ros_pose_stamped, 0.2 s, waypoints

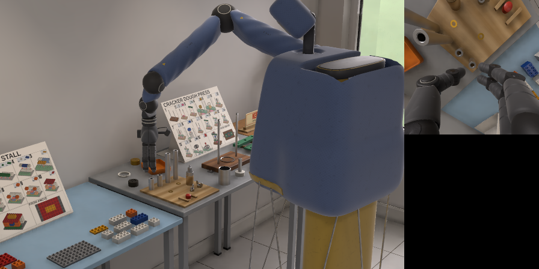R 634 260 857, 0 0 -100, -74 67 0, 26, tips 0 -25 176, 15 23 178, -15 23 178. Base. Camera -1339 1729 1815, 71 -63 -32, -66 -75 0
pose: {position: {x: 0.6343, y: 0.2603, z: 0.8571}, orientation: {x: 0.407, y: -0.913, z: 0.001, w: 0.002}}
gripper: {position: 0.0255}
thumb: {thumb_x: 0.0000, thumb_y: -0.0249, thumb_z: 0.1765}
index: {index_x: 0.0152, index_y: 0.0231, index_z: 0.1778}
middle: {middle_x: -0.0152, middle_y: 0.0231, middle_z: 0.1778}
base: {forward: 0.0000, left: 0.0000, turn_left: 0.000}

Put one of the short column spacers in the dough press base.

pose: {position: {x: 0.6345, y: 0.2607, z: 0.8529}, orientation: {x: 0.404, y: -0.915, z: 0.002, w: 0.004}}
gripper: {position: 0.0266}
index: {index_x: 0.0152, index_y: 0.0235, index_z: 0.1780}
middle: {middle_x: -0.0152, middle_y: 0.0235, middle_z: 0.1780}
base: {forward: 0.0000, left: 0.0002, turn_left: 0.000}
